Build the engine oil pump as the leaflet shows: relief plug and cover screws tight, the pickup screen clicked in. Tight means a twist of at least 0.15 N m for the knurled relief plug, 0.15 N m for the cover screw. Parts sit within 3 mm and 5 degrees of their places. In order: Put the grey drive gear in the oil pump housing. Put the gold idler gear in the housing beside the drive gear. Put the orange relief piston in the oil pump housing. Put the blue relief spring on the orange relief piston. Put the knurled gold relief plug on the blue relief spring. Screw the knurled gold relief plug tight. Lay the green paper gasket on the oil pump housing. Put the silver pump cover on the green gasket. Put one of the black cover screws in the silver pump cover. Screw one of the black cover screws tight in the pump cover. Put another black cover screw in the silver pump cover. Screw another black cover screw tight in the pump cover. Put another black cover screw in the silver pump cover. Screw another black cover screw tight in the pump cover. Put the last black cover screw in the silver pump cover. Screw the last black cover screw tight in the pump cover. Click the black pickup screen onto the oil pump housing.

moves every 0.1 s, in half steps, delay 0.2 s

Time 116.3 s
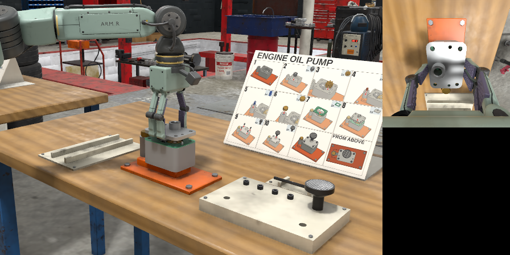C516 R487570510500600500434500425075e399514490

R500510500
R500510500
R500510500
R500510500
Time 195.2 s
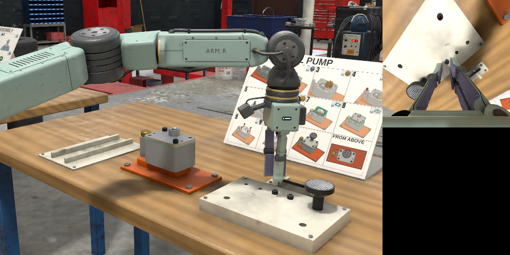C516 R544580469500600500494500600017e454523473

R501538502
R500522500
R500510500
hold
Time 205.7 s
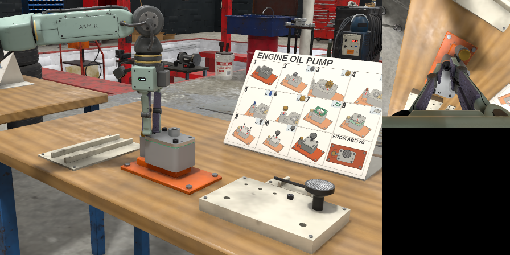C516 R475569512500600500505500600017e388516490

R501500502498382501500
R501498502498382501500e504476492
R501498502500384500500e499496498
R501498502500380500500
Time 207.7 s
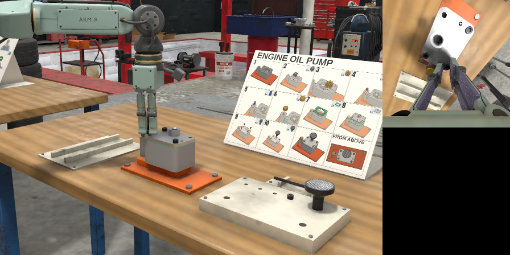C516 R475569512500600500462500408011e388511488

R500500500502618499500e499526508
R500500500500618500500
R500500500500618500500e502520506
R500500500500620500500
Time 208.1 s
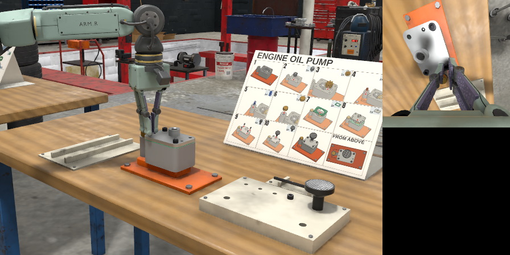C516 R476569512500600500405500469009e388517490

R500500500502618499500e498518504
R498500501499616498496
R498500501499616498500e501520504
R497502500502620499500
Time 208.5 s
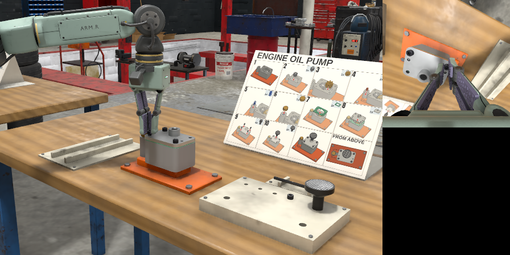C516 R476569512500600500415500553009e389521491

R497502500502618499500e500514503
R498502501500618500500
R498502501500620500500e501510502
R498502501500618500500
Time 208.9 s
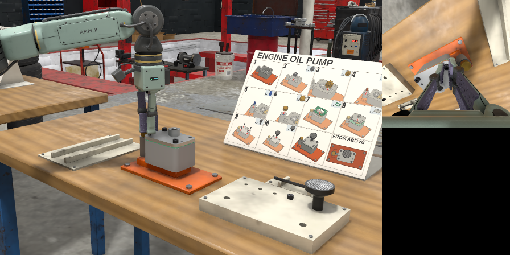C516 R475569512500600500486500599009e389525492

R498502501502618499500e498508501
R498502501502618499500e495484497
R498502501500620500500e497484497
R498502501500616500500
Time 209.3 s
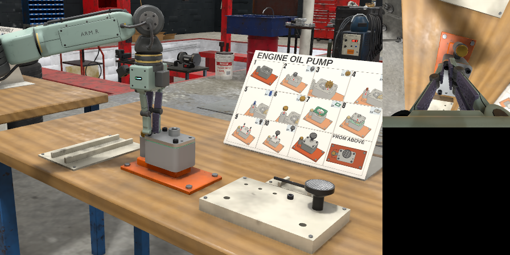C516 R475569512500600500566500575009e389525492

R498502501500620500500e498510501
R498502501500618500500
R498502501500618500500e499492498
R498502501499620498500e495484497
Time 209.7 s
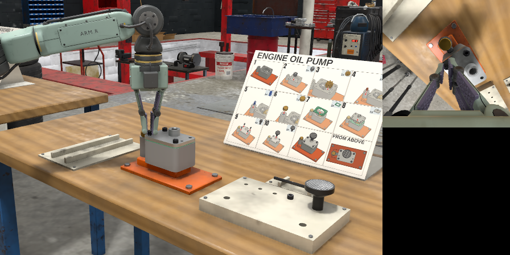C516 R475569512500600500600500498009e389527492

R498502501500620497500
R500502500500610500500e501508502
R500502500500568500500
R500502500500526500500
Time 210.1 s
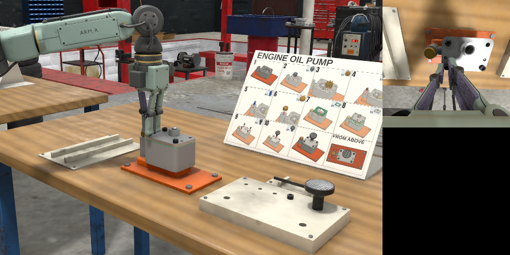C516 R475569512501600500563500422009e389526492

hold
hold
R498502501500450500510
R497502500500402500508e495484497
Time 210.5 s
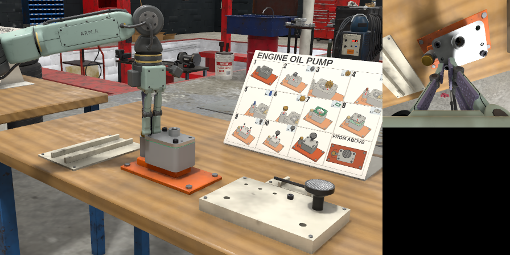C516 R475569512500600500546500411009e389526492

R497502500500380503500
R502502499498378501500e500484497
R502500499500380500500
R499498498500382500500e496480495
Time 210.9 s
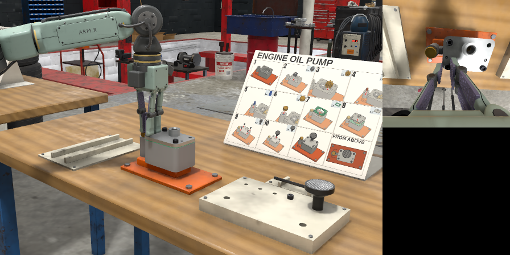C516 R475569512500600500591500458017e388524492

R499500498498380501500
R502500499498382501500e498476494
R502500499500384500500
R502498499500380500500e498476494
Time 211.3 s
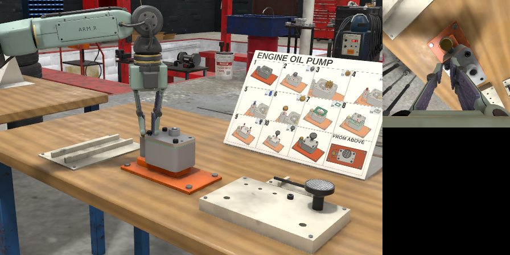C516 R475569512500600500591500542017e388520491

R502500499498382501500
R502500499498382501500e502474493
R502502499498380501500
R501498502500382500500e504472492
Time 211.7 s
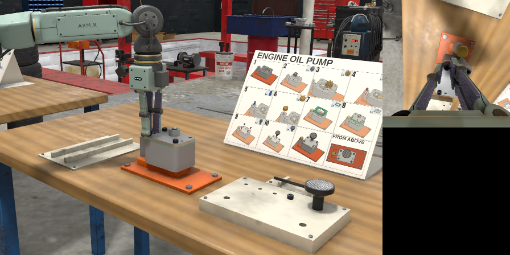C516 R475569512500600500526500597017e388515489

R501500502500384500500
R501500502500380500500e502496499
R500500500498382501500
R501500502498384501500
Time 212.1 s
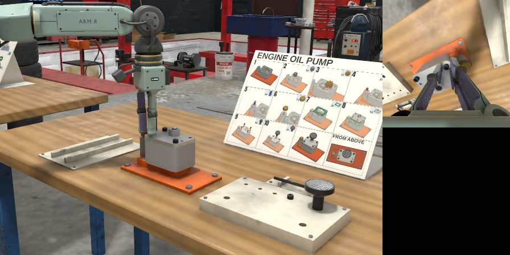C516 R475569512500600500442500582017e388511488

R501500502498382501500e501504502
R501500502500384500500
R498500501500382500500e501502502
R498500501500382503500e501504502
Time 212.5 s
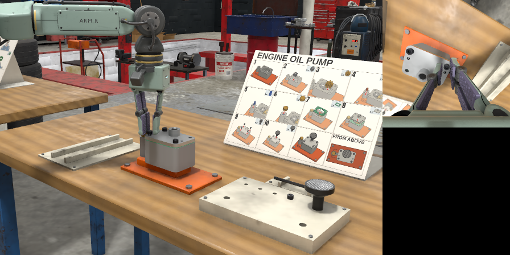C516 R476569512500600500400500509017e388511488

R498500501498382501500
R500500500500382500500e500498500
R498500501500380500500
R500500500500390500500
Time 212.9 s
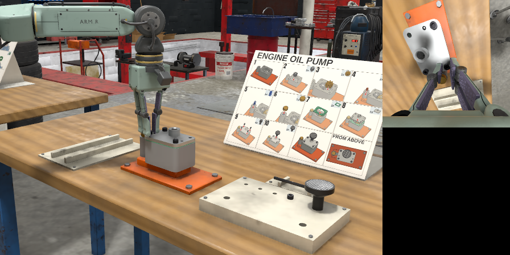C516 R475569513500600500428500430017e388511488

R498500501500430500500
R500500500
R500500500500496500500
hold
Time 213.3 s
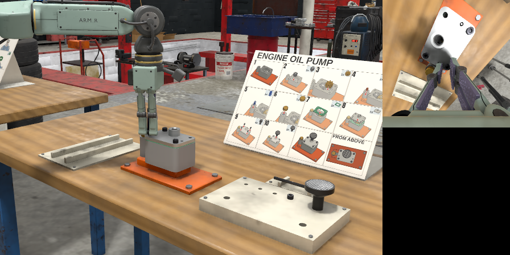C516 R475569513500600500484500401017e388509488

hold
R500500500500548500490
R502500499500598500500
R502502499500618500500e500532510
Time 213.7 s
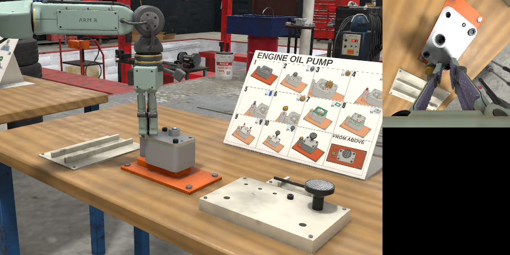C516 R475569513500600500472500404017e388511488

R502502499500616500500
R500502500500618500500e499522506
R500502500502620499500
R500502500502620499500e499522506
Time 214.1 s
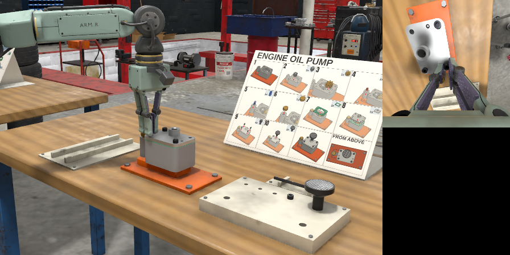C516 R476569512500600500409500458010e388517490

R500502500499620498500e501518504
R500502500499618498500
R499502498500620500500e501520504
R499502498502618499500
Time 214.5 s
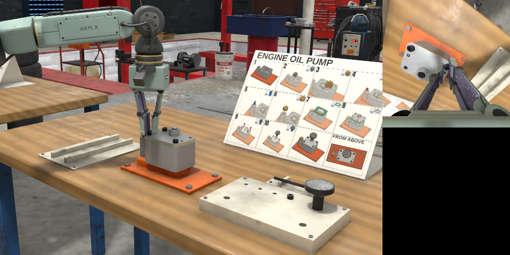C516 R476569512500600500410500543010e388521491

R497502500500618500500e500516503
R498502501500618500500
R498502501500618500500e503514503
R498502501500618500500
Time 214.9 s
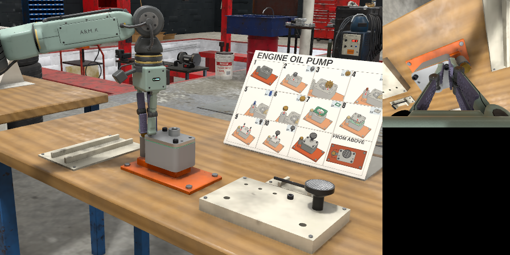C516 R475569512500600500475500597010e389525492

R498502501502620499500e498510501
R498502501502620499500e496494498
R498502501500616500500e497484497
R498502501500618500500e499492498
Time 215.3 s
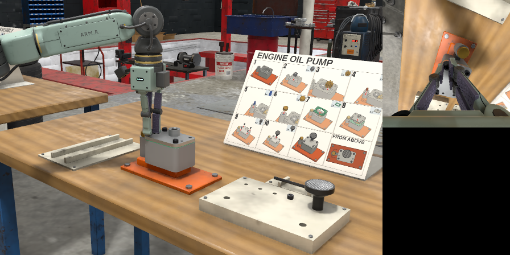C516 R475569512501600500558500582010e389526492

R498502501500618500500
R498502501502618499500e503514503
R498502501502620499500e503512503
R498502501502618499500e499488498
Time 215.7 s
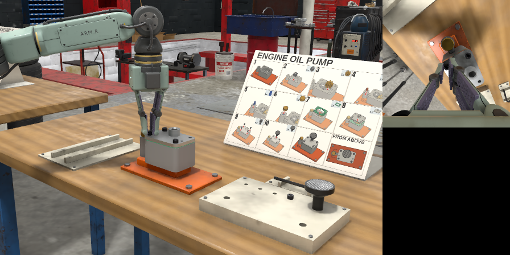C516 R475569512500600500600500508010e389527492

R498502501500616500500e497482497
R498502501500616500500
R500502500500610500500e501510502
R500502500500570500500
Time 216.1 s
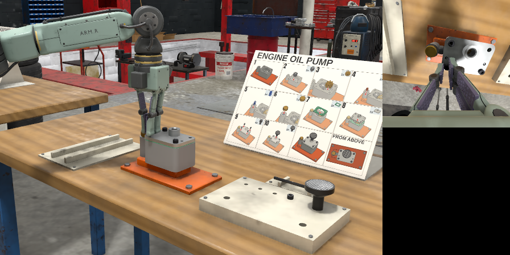C516 R475569512500600500571500430010e389526492

hold
hold
R498502501500500500500
hold
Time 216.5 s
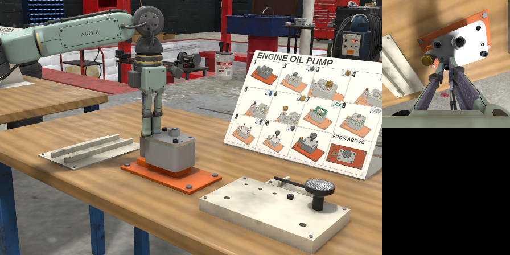C516 R475569512500600500546500411010e389527492

hold
R500500500500500500500
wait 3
R498500501500450500510
R497500500500402500506e496490498
R497502500500382500500e495482497
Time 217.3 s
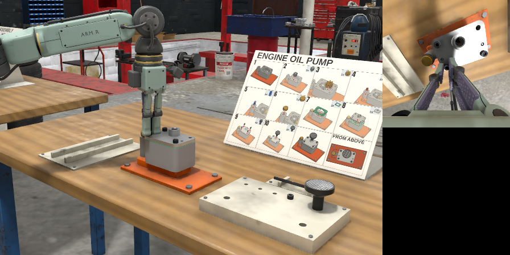C516 R475569512500600500557500418011e389527492

R499502498501382502500
R499500498498380501500e497484497
R502500499500380500500
R500498500500384500500e499478496
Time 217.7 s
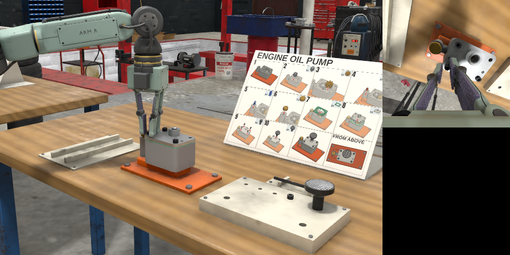C516 R475570512500600500600500490016e388523492

R502500499498382501500
R500500500498380501500e498478494
R502500499500382500500
R502500499500382500500e501476494
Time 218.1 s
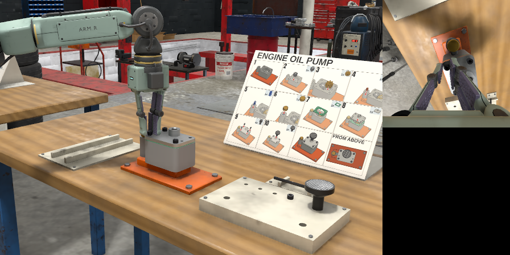C516 R475570512500600500572500569016e388519491

R502500499498382501500
R502500499498380501500e502474493
R500500500500380500500
R501498502500382500500e504472492
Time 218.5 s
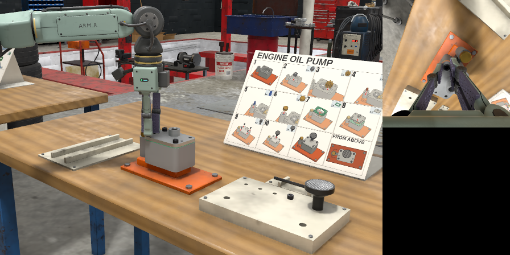C516 R475570512500600500494500600016e388515489

R501500502498380501500
R503500500498382501500e503500500
R501500502500384500500
R501500502500380500500e500508503
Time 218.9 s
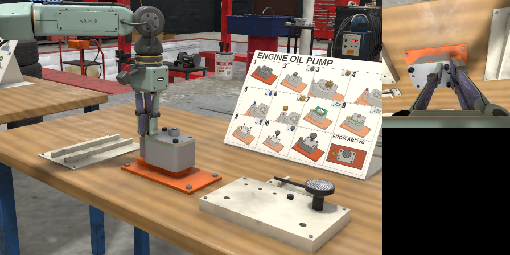C516 R476570512500600500420500560016e388511488

R498500501498380501500
R500500500498382501500
R500500503501382502500e501504502
R498498501501380502500
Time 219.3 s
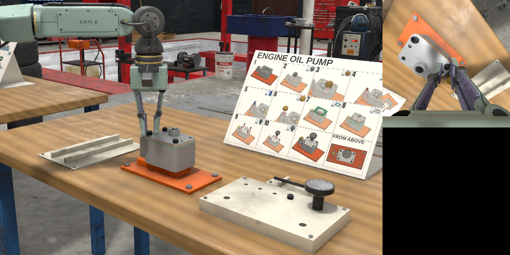C516 R476570512500600500402500478016e388511488

R498500501498380501500
R498500501500382500500e501476492
R500500500500390500500
R500500500500428500500
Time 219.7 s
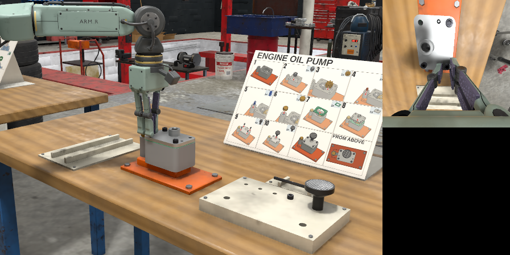C516 R475570513500600500454500411016e389509488

R500500500500472500500
hold
hold
R500500500500550500490e500508503
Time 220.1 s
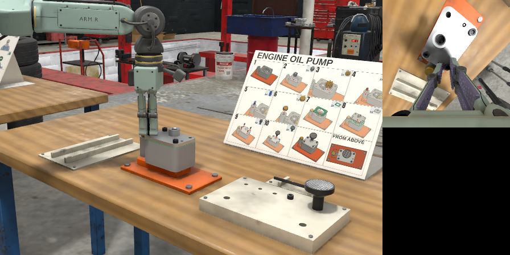C516 R475570513500600500485500401016e389508487

R500500500500598500500
R502500499500618500500e498528510
R500500500499618498500e499524508
R500500500499618498500
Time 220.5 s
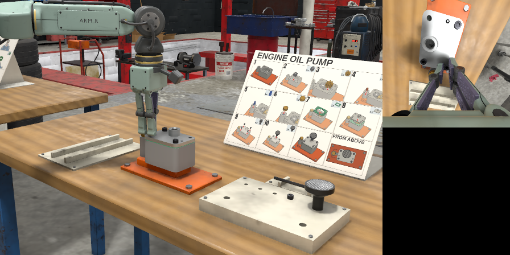C516 R475569512500600500435500424011e388511488

R500500500502618499500e498524507
R499500498502618499500
R499500498500620500500e499522506
R499500498500618500500
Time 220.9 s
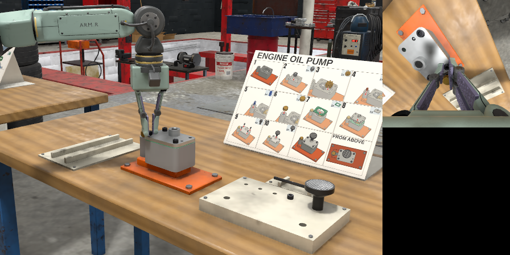C516 R476569512500600500400500501010e388517490

R499500498500620500500e502522506
R497502500500616500500e501518504
R497502500500618500500e500514503
R497502500500618500500
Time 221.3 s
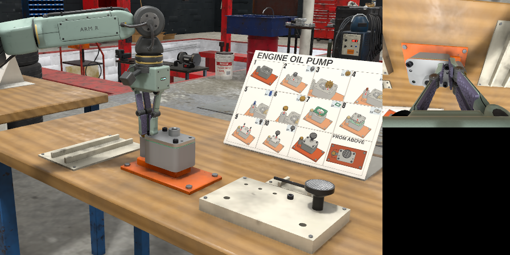C516 R476569512500600500436500577010e388521491

R497502500500618500500e501520504
R498502501500618500500e500514503
R498502501500618500500
R498502501500618500500e498512501
